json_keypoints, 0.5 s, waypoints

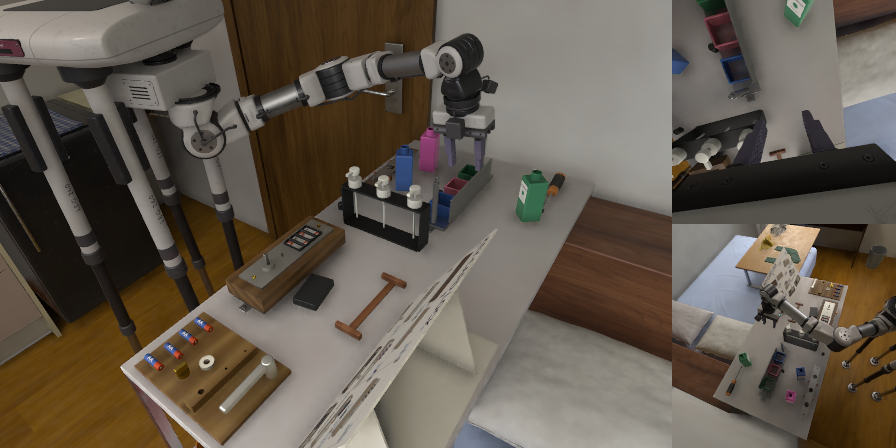R 877 49 218, 13 7 -99, 95 -29 11, 50. Base. Camera 964 -813 679, -34 73 -59, 92 37 -7
{"arm": {"points": [861.3, 40.0, 336.4, 843.9, 58.6, 214.1, 910.4, 38.5, 221.5]}, "base": [0.0, 0.0, 0.000]}

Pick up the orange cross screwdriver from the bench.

{"arm": {"points": [861.2, 39.7, 336.5, 843.8, 58.4, 214.1, 910.3, 38.2, 221.6]}, "base": [55.5, 95.2, -0.002]}
